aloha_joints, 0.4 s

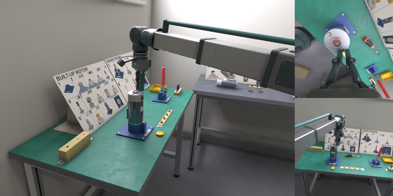R joints 25 95 184 184 0 -95 101, 800 -345 211, 0 0 -100, 81 -58 0, 8. Torso joints 651. Base. Camera 452 498 500, 33 -88 -35, -93 -35 2
[0.430, 1.665, 0.184, 0.184, -0.002, -1.660, 1.762, 0.09, 0.651, 0.000, 0.000, 0.000]

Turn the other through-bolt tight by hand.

[0.429, 1.664, 0.187, 0.187, 0.001, -1.659, 1.158, 0.13, 0.651, 0.000, 0.000, 0.000]
